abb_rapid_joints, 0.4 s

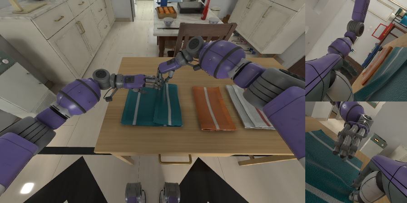R joints 102 26 -73 58 112 -67 -70, 605 -56 805, 0 13 -99, 0 99 13, 0, tips 15 36 125, 21 53 126, 3 50 126, -13 47 121. L joints 73 34 -50 81 128 -55 -101, 534 7 819, 23 -67 -71, 21 74 -64, 78, tips 15 0 124, 21 -93 125, 4 -93 125, -13 -93 121. Torso joints 344. Base. Head 0 54. Camera 182 0 1214, 58 0 -81, 0 -100 0
T_ROB_R: MoveAbsJ [101.6,26.1,-73.3,58.4,111.6,-66.6,-69.9], vmax, fine, tool0;
T_ROB_R: g_MoveTo 0.3;
T_ROB_R: Set_thumb [14.9,35.9,125.0];
T_ROB_R: Set_index [21.2,53.0,126.3];
T_ROB_R: Set_middle [3.4,49.5,126.4];
T_ROB_R: Set_ring [-12.5,46.8,121.4];
T_ROB_L: MoveAbsJ [72.7,34.3,-49.6,81.3,127.7,-55.0,-100.8], vmax, fine, tool0;
T_ROB_L: g_MoveTo 77.6;
T_ROB_L: Set_thumb [14.8,-0.4,124.4];
T_ROB_L: Set_index [20.9,-93.2,125.3];
T_ROB_L: Set_middle [3.6,-92.8,125.1];
T_ROB_L: Set_ring [-12.9,-93.5,121.5];
Set_torso [344.4];
Set_base [0.0,0.0,0.0];
Set_head [0.0,54.5];

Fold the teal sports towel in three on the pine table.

T_ROB_R: MoveAbsJ [97.5,27.9,-67.2,57.0,119.8,-67.2,-77.7], vmax, fine, tool0;
T_ROB_R: g_MoveTo 0.0;
T_ROB_R: Set_thumb [21.9,82.4,97.8];
T_ROB_R: Set_index [18.4,24.6,111.3];
T_ROB_R: Set_middle [5.6,33.4,116.9];
T_ROB_R: Set_ring [-12.5,47.3,121.1];
T_ROB_L: MoveAbsJ [72.7,34.3,-49.6,81.2,127.7,-55.1,-100.9], vmax, fine, tool0;
T_ROB_L: g_MoveTo 77.7;
T_ROB_L: Set_thumb [14.9,-0.6,124.5];
T_ROB_L: Set_index [21.4,-93.8,125.3];
T_ROB_L: Set_middle [3.6,-92.3,125.1];
T_ROB_L: Set_ring [-12.8,-92.9,121.4];
